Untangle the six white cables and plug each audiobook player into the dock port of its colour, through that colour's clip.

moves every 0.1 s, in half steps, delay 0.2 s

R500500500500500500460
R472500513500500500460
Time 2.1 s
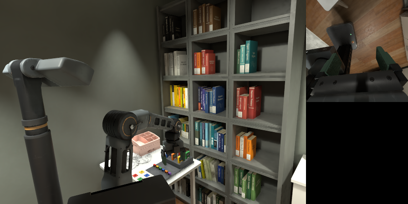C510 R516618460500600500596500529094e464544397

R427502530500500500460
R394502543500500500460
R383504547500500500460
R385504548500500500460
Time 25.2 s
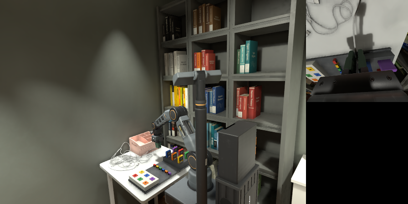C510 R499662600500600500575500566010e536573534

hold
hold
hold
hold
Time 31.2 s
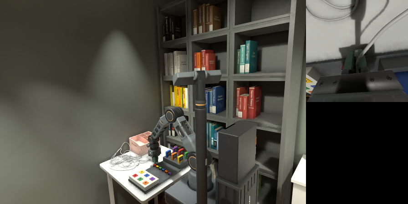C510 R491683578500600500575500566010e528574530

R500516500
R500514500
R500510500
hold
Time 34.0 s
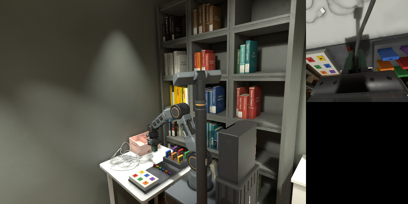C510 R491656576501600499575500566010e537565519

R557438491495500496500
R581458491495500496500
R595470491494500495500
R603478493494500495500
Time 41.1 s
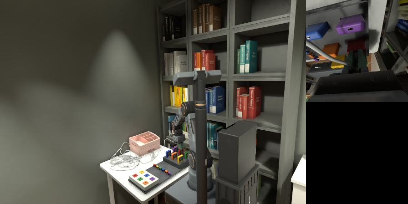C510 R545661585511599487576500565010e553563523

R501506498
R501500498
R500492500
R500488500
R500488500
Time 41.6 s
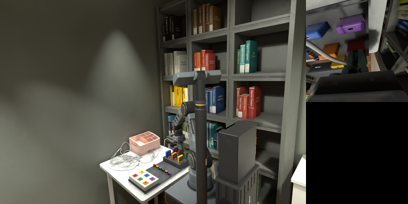C510 R545661585511598487576500565010e553563523

hold
hold
hold
R500506500
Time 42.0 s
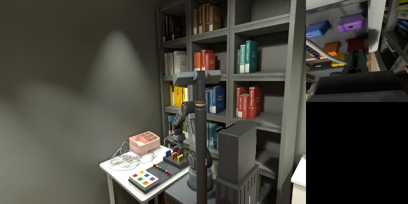C510 R545660585511598487576500565010e553563522

R500512500
R500510500
R500504500
hold
hold
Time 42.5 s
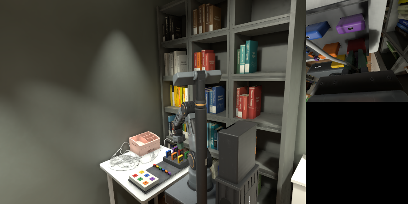C510 R545661585511598487576500565010e553563523

hold
R500500500500500500515
hold
hold
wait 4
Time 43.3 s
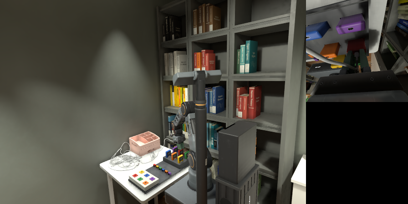C510 R545661585511598487576500565021e553563523

hold
R500494500
R500464500
R500428500
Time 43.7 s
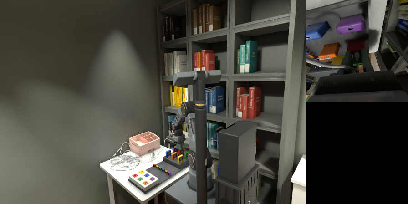C510 R545661585511598487576500565025e553563523

R500408500
R500412500
R500444500
hold
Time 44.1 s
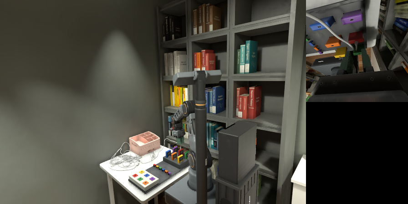C510 R545647585511599487576500565025e554561517

hold
hold
hold
R455500497502526501500
R413500493504554500500
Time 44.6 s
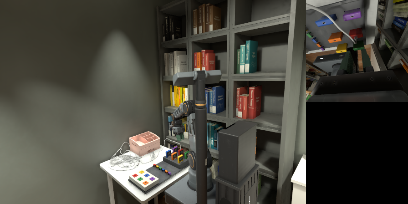C510 R545642585511598487576500565025e554560514

R392500490506576501500
R394502491508588502500
R394502491507596503500
R398506492507596503500
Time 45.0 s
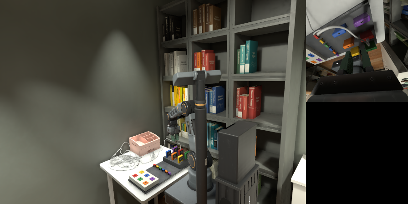C510 R531642583507599487592499538025e551560515

R409522493508596502500
R421542494507592499500
R441556495504570500500
R457554498504542502500
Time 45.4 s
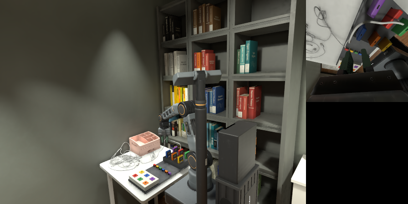C510 R511644581498600491596499472025e547561516

R478534499502520501500
hold
R500500500
hold
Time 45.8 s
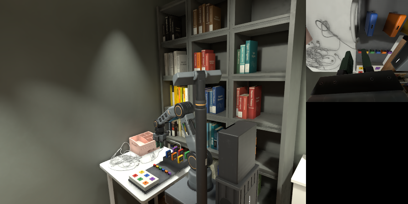C510 R501654580496600494580500440025e542564520

hold
R500526500500500500497
R500550500
R498552499
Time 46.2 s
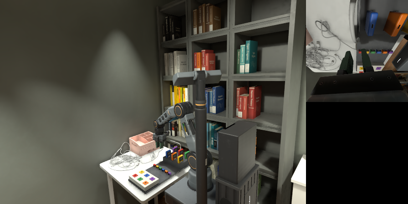C510 R501654580496600494580500439025e542564520

R498536499
R500518500
hold
hold
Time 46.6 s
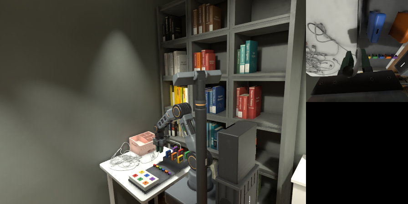C510 R501664580496600494580500439022e540566523

R500500500500498500494
hold
R500500500500500500494
hold
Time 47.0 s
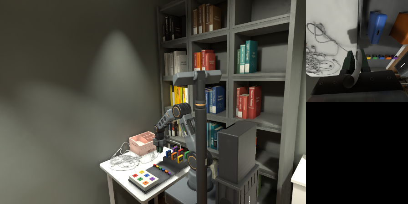C510 R501664580496600494580500440016e539566524

R500500500500500500497
hold
R500500500500500500497
hold
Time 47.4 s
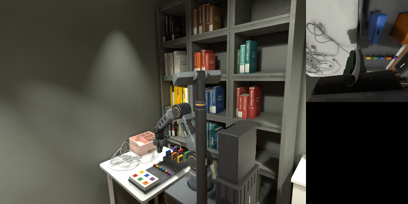C510 R501664580496600494580500440004e539566524

hold
hold
R470498475506508496500
R439498450510516493504
R423508433510520492500
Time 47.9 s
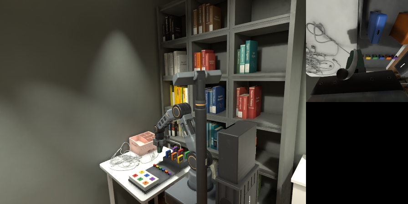C510 R501664580496600494579500439003e539566524

R427520435509522491500
R437524436509518491500
R453518430508514493500
R488504422504504495500
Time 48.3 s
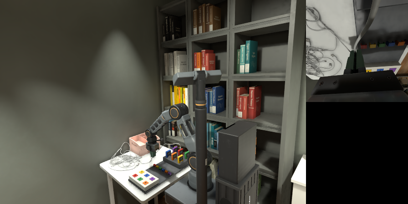C510 R486666567503600502570500429003e534566518

R519494421501494498500
R532508449499486502500
R530530487499482502500
R527544519498482499500
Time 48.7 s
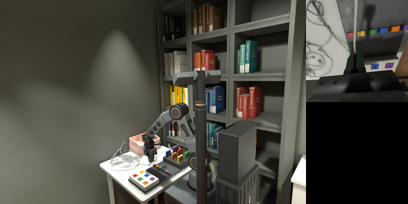C510 R485667551505600505570500428003e533563511

R527540532498484499500
R530530536497490501500
R534518536498494504500
R537510535498496504500
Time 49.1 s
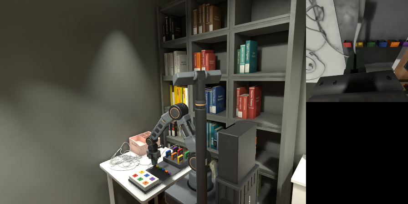C510 R490675555504600505578499437003e533564513

R533508533497496501500
R521506521
hold
R502500501500500500500
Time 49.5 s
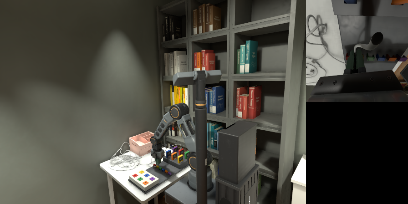C510 R497678562502600503580500439003e535565518

hold
hold
hold
R499502506500492500500
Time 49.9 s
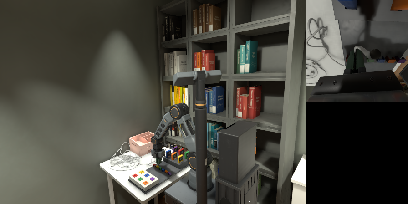C510 R498678563502600502580500439003e535565518

R499504513499484502500
R498504514499480502500
R498504514500482500500
R498512510500488500500
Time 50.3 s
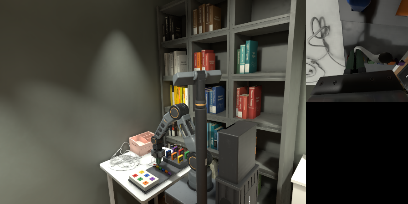C510 R498678564502600502584500445003e535566519

R500520504500496500500
R501522498
R499520497500504500500
R499518497500512500500
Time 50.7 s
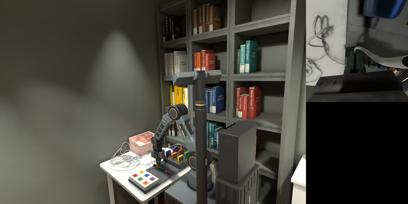C510 R497681566501600502587500451003e533567522

R499516497500520500500
R500510496500516500500
hold
hold
